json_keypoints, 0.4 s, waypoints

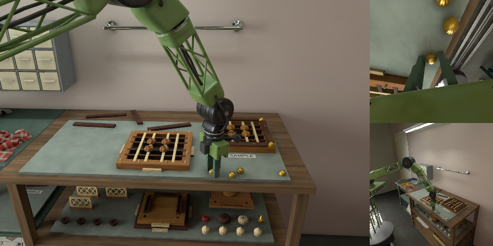R 969 -153 12, 0 0 -100, -31 -95 0, 32. Base. Camera 274 -727 625, 63 65 -42, 71 -70 -1
{"arm": {"points": [969.6, -153.0, 132.2, 977.5, -128.3, 12.2, 961.4, -177.6, 12.2]}, "base": [0.0, 0.0, 0.000]}

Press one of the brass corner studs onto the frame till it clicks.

{"arm": {"points": [969.5, -153.0, 132.1, 972.6, -143.5, 12.1, 966.4, -162.5, 12.1]}}
